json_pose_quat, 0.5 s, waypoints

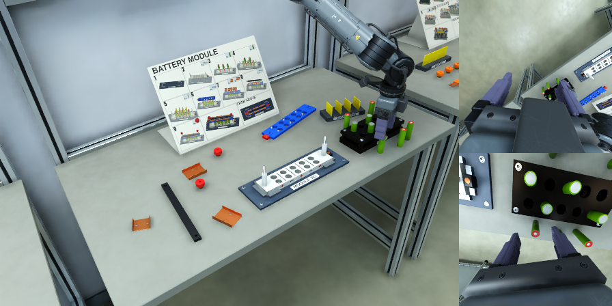R 161 -222 85, 0 0 -100, -95 32 0, 64. L 319 -39 348, 0 0 -100, 0 -100 0, 94. Base. Camera 1215 -317 747, -75 -30 -59, -31 95 -8
{"right": {"position": [0.161, -0.222, 0.085], "rotation": [0.002, -0.584, 0.812, 0.000], "gripper": 0.064}, "left": {"position": [0.319, -0.039, 0.348], "rotation": [0.000, -1.000, 0.000, 0.000], "gripper": 0.094}, "base": [0.000, 0.000, 0.000]}

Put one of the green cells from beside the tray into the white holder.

{"right": {"position": [0.161, -0.222, 0.058], "rotation": [0.002, -0.585, 0.811, 0.000], "gripper": 0.026}, "left": {"position": [0.318, -0.039, 0.348]}}
